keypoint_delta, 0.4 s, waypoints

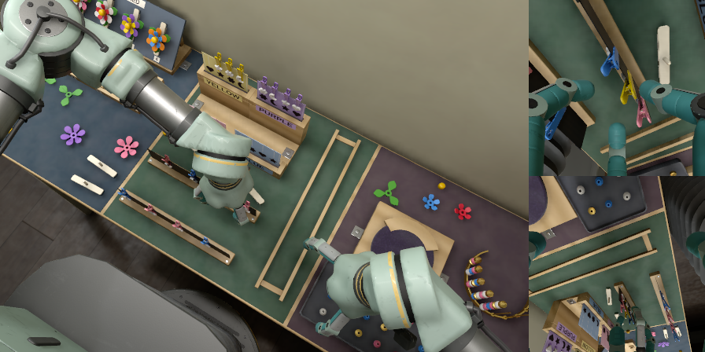R 140 698 83, -11 98 14, -99 -9 -14, 135, tips 0 -76 146, 65 37 147, -65 38 146. L -46 809 254, 0 100 0, 50 0 86, 47, tips 0 32 146, 27 -16 147, -27 -15 146. Base. Camera 897, 3 93 36, 100 -3 0

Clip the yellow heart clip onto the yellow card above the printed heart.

R500500499504501501496500500t500500500i500500500m500500500 L500501500497500497502500504t500497500i496502500m503501500 B500500500
